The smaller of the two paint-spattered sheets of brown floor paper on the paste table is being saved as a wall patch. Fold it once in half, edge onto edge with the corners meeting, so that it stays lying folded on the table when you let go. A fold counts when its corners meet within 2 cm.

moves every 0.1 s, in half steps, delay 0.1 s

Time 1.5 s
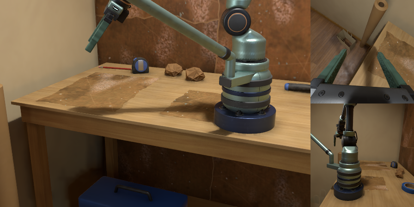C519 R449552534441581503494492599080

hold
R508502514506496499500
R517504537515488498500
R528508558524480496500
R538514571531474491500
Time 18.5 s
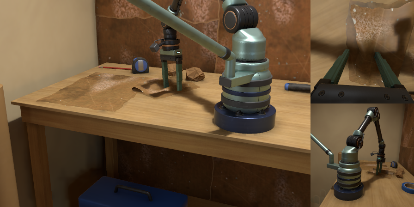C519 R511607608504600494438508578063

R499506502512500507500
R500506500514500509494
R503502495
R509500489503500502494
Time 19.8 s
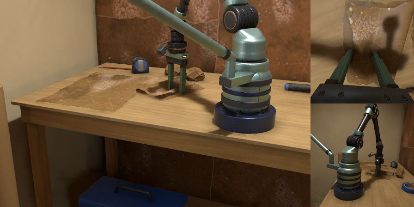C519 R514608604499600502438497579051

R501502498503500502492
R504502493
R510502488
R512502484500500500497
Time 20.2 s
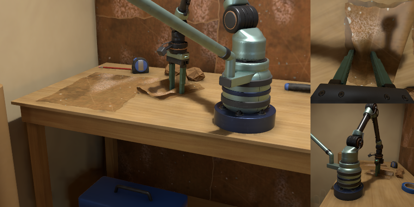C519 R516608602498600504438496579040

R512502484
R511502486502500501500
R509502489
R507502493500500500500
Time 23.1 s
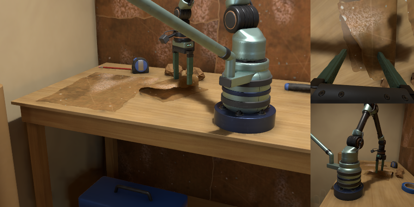C519 R520601604501600498453502588080

R502536497502498501500
R500516500505498503500
R500506500505500503500
R500504500505500503493
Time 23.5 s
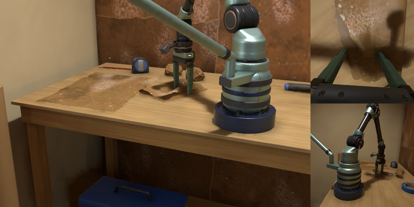C519 R520608603500600500453499588080

R501502498503500502500
R502500494502500501490
R504502490502500501490
R506502490502500501490
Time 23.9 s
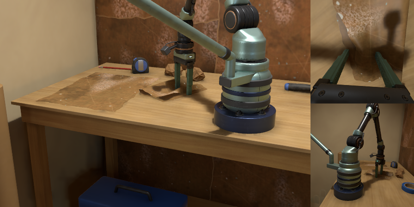C519 R521608602499600503453497588063

R507502488
R506502490
R504502490
R504502490
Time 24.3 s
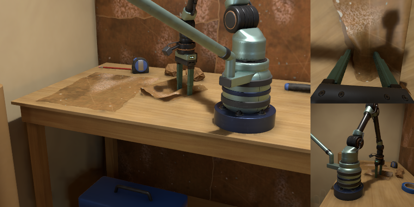C519 R522608600498600503453497588057

hold
hold
hold
R500500500492500495500
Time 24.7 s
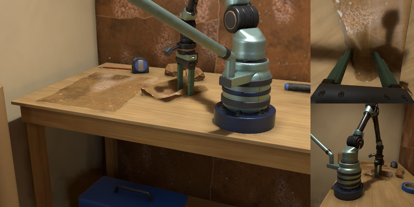C519 R522608600499600502453498588058

R500498500482500491493
R499492502470500484496
R498488506459500479479
R495488511454500476500
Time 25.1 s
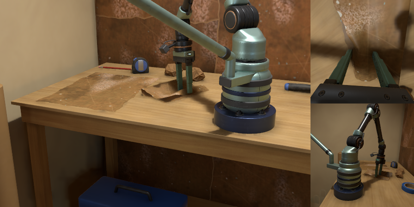C519 R522606600510598482454520586053

R492492516454500476462
R488500519465500480500
R488506519480500490492
R491508514505500503492
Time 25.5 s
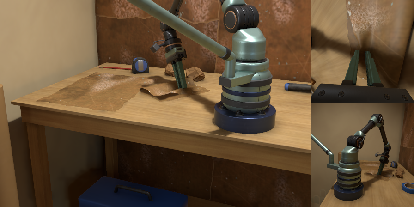C519 R519606604523588458458548577005

R496506507525500513504
R498504503521500511500
hold
hold
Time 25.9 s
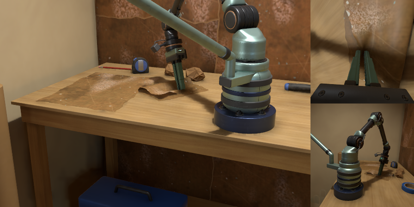C519 R519607605517593468456536582009

hold
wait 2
R498486503507498504505
R496468507512494510521
R493452512514480516500
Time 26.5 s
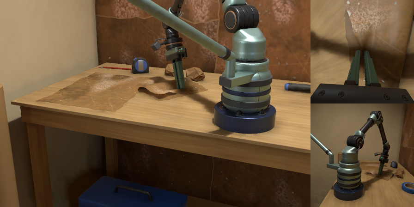C519 R519603606514595473453530583015

R490444515513462520535
R487448520512442522500
R487460525511428521511
R486478526507420519500
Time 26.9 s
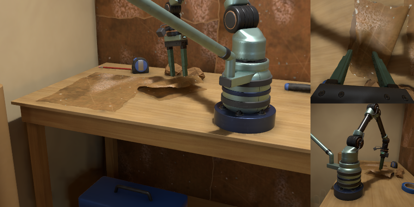C519 R516592611506599488416512553061

R483494527507414516509
R478502531506406513500
R478504536506402513507
R478504536505404510500
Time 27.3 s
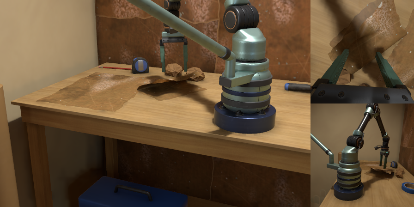C519 R511592618502600496401502486077

R480504532506410509503
R484502525506426506500
R487502520503446502500
R494502510502470501500
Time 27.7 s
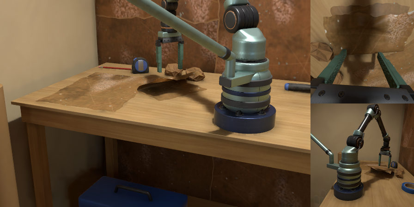C519 R508593623500600500419500441080

R498500503
hold
hold
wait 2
R495520508500498500500
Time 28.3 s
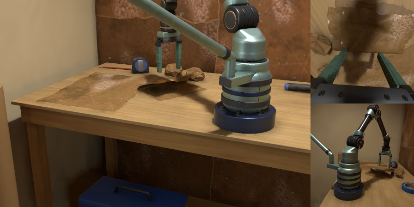C519 R508593623500600500420500439080

R488540519500496500500
R483548523500496500500
R486544519
R495532508
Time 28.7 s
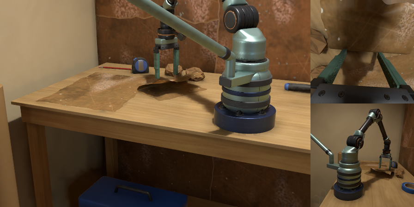C519 R505603628500600500422500438080

R501518498
R504512493500502500500
R505510492
R506510490500502500500
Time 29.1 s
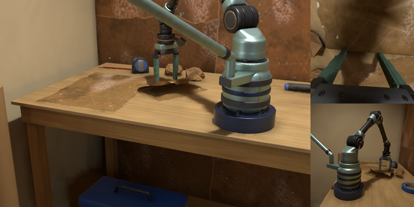C519 R506605626500600500421500438080

R506510490500504500500
R507508493500504500500
R507510493
R504516493500502500500
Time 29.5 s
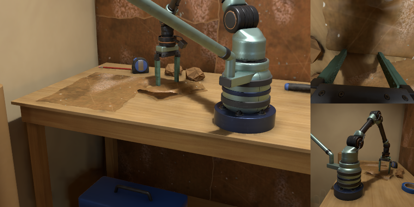C519 R507607625500600500420500440080

R502518497
R501514498
hold
hold
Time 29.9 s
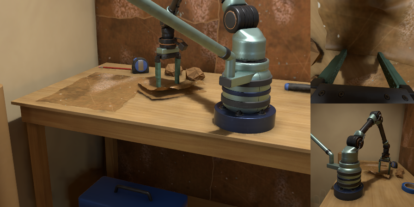C519 R507608625500600500420500441079

R497476493500500500497
R490444489500500500490
R477446483500502500500
R465466473500504500497
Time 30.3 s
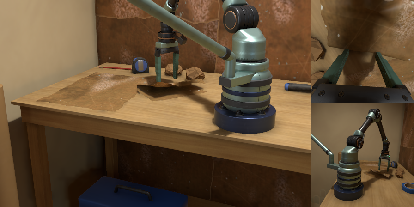C519 R504599621500600500419500442066

R454482464
R446486461500502500496
R450492464498504499500
R459494472
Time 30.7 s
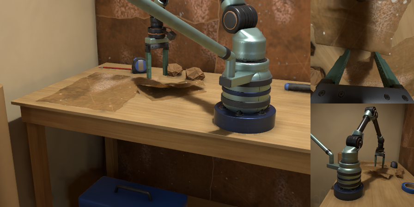C519 R493596614500600500417500444062

R477498483
hold
hold
hold
R514496497500522500500
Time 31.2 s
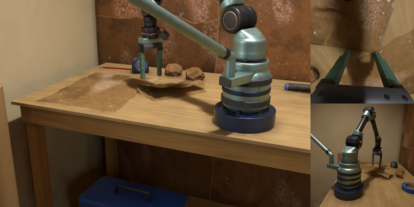C519 R491596612500600500417500444062

R531492491500546500497
R545492488502566501500
R555494485500582500500
R562498480500598500497
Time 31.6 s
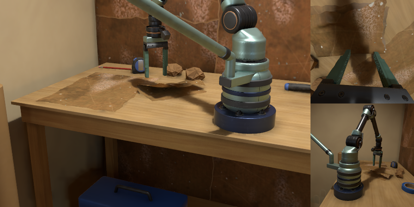C519 R500595610500600500401500487059

R568502479498608499495
R570506478498612499500
R569510480500610500500
R564514481500602500500
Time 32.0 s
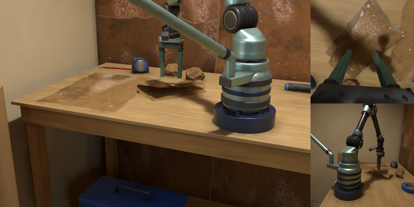C519 R513596606500600500417500555054

R556516483498592499500
R544516487498574499500
R531514491500552500497
R518510495500528500500
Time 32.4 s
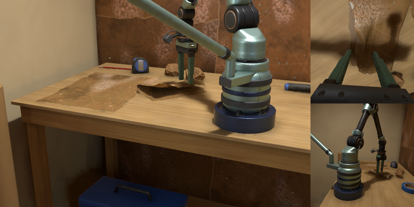C519 R524599603500600500465500594054

hold
hold
hold
hold
hold
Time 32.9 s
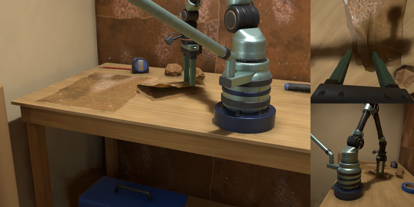C519 R526600602500600500472500596051

R514496511500486500500
R528492523500470500503
R531492526500466500500
R527496522500472500500
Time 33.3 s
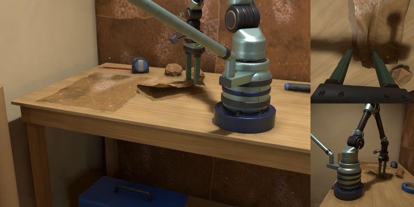C519 R530599606500600500456500590053

R517510511500484500500
R506524502
R502536497
R500540496
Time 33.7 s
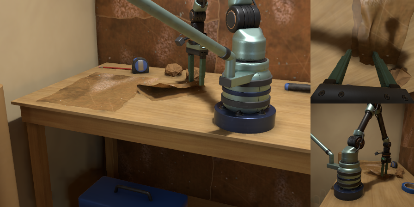C519 R533603607500600500450500586054

R500532496503500502500
R501520498508500503500
hold
R500502500502500501493
